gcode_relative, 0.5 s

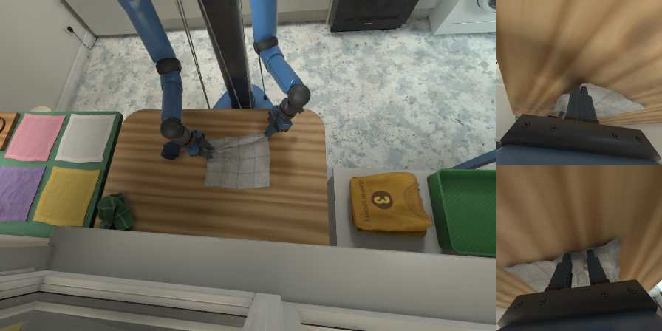R 473 -25 156, 1 34 -94, -100 3 0, 30. L 388 227 178, 21 -48 -85, 92 40 0, 2. Base. Camera 812 276 1028, -31 -14 -94, -8 99 -12

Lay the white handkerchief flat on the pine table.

T1 G91 G1 X-4.6 Y-1.2 Z16.5 A-2.5 B0.0 C0.5 S30.0
T2 G91 G1 X0.0 Y0.0 Z0.0 A0.0 B0.0 C0.0 S5.1
